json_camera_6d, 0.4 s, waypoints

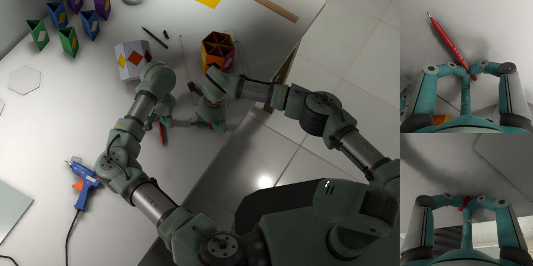R 33 -27 1552, -5 44 89, 97 -20 15, 7, tips 0 -15 131, 6 7 131, -7 7 131. L -121 -40 1551, -5 44 90, -98 16 -13, 4, tips 0 14 131, 6 -5 131, -6 -5 131. Camera 1375, 5 -45 -89
{"right": {"position": [0.033, -0.027, 1.552], "rotation": [-0.249, -0.873, 0.420, 0.967, -0.203, 0.151], "gripper": 0.007, "thumb": [0.000, -0.015, 0.131], "index": [0.006, 0.007, 0.131], "middle": [-0.007, 0.007, 0.131]}, "left": {"position": [-0.121, -0.040, 1.551], "rotation": [0.200, 0.882, -0.426, -0.979, 0.158, -0.132], "gripper": 0.004, "thumb": [0.000, 0.014, 0.131], "index": [0.006, -0.005, 0.131], "middle": [-0.006, -0.005, 0.131]}}

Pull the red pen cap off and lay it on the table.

{"right": {"position": [0.033, -0.027, 1.553], "rotation": [-0.249, -0.872, 0.420, 0.967, -0.200, 0.159], "gripper": 0.026, "thumb": [0.000, -0.024, 0.132], "index": [0.017, 0.012, 0.132], "middle": [-0.017, 0.012, 0.132]}, "left": {"position": [-0.121, -0.040, 1.552], "rotation": [0.199, 0.881, -0.429, -0.979, 0.161, -0.122], "gripper": 0.029, "thumb": [0.000, 0.023, 0.133], "index": [0.019, -0.011, 0.132], "middle": [-0.019, -0.011, 0.132]}}
